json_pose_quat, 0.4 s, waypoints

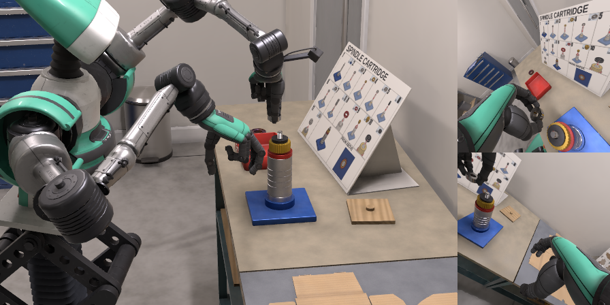R 428 -148 219, 0 1 -100, 98 19 0, 67, tips 15 6 125, 24 87 126, 6 87 126, -10 40 66, -21 39 60. L 495 128 227, 1 0 -100, 11 -99 0, 24, tips 15 -27 124, 24 -66 125, 6 -66 125, -10 -42 56, -22 -42 50. Camera 600 -1528 875, -12 91 -41, 99 12 -2
{"right": {"position": [0.428, -0.148, 0.219], "rotation": [0.001, -0.636, -0.772, -0.004], "gripper": 0.067, "thumb": [0.015, 0.006, 0.125], "index": [0.024, 0.087, 0.126], "middle": [0.006, 0.087, 0.126], "ring": [-0.010, 0.040, 0.066], "little": [-0.021, 0.039, 0.060]}, "left": {"position": [0.495, 0.128, 0.227], "rotation": [0.000, 0.998, 0.055, 0.004], "gripper": 0.024, "thumb": [0.015, -0.027, 0.124], "index": [0.024, -0.066, 0.125], "middle": [0.006, -0.066, 0.125], "ring": [-0.010, -0.042, 0.056], "little": [-0.022, -0.042, 0.050]}}

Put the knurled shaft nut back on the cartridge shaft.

{"right": {"rotation": [0.002, -0.635, -0.772, -0.001], "index": [0.024, 0.088, 0.126], "ring": [-0.010, 0.040, 0.065]}, "left": {"position": [0.499, 0.096, 0.251], "rotation": [0.004, 0.971, 0.239, 0.004], "gripper": 0.009, "thumb": [0.017, -0.046, 0.119], "index": [0.023, -0.055, 0.122], "middle": [0.006, -0.056, 0.121], "ring": [-0.010, -0.043, 0.056]}}
